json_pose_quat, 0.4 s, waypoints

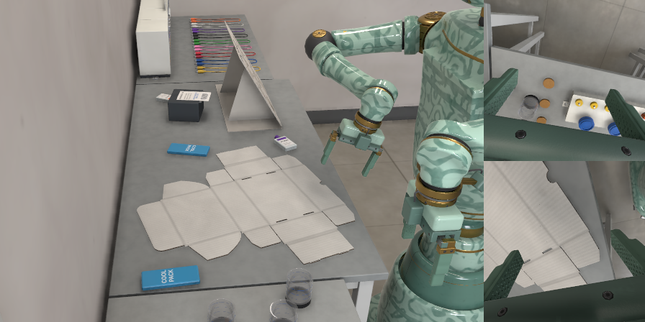R 342 -54 113, 31 -3 -95, -94 11 -31, 110. L 369 464 250, 0 0 -100, 0 100 0, 110. Base. Camera 759 1128 856, -10 -85 -51, -99 11 1
{"right": {"position": [0.342, -0.054, 0.113], "rotation": [0.108, -0.658, 0.736, -0.116], "gripper": 0.110}, "left": {"position": [0.369, 0.464, 0.250], "rotation": [0.002, -0.001, 1.000, -0.001], "gripper": 0.110}, "base": [0.000, 0.000, 0.000]}

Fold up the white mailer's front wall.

{"right": {"position": [0.343, -0.054, 0.113], "rotation": [0.107, -0.659, 0.736, -0.116]}, "left": {"position": [0.364, 0.475, 0.221], "rotation": [0.006, -0.090, 0.995, -0.050]}}
